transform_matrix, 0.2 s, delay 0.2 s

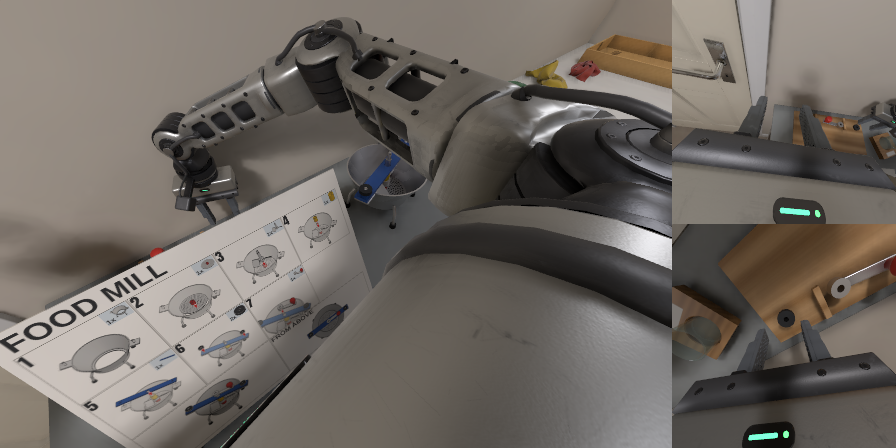R 538 -135 71, -1 0 -100, 48 88 -1, 46. L 493 280 328, 80 -17 -58, -21 -98 1, 46. Base. Head -46 52. Camera 93 -54 513, 43 -44 -79, -72 -70 0
right matrix: -0.875 0.484 -0.010 0.538 0.484 0.875 -0.003 -0.135 0.007 -0.007 -1.000 0.071; gripper: 0.046
left matrix: 0.566 -0.208 0.798 0.493 -0.115 -0.978 -0.173 0.280 0.817 0.007 -0.577 0.328; gripper: 0.046
base: 0.000 0.000 0.000
head: -0.801 0.909

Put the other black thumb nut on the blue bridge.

right matrix: -0.874 0.485 -0.004 0.539 0.485 0.874 -0.002 -0.134 0.003 -0.004 -1.000 0.063
left matrix: 0.565 -0.208 0.798 0.493 -0.115 -0.978 -0.174 0.280 0.817 0.007 -0.577 0.328
head: -0.799 0.908
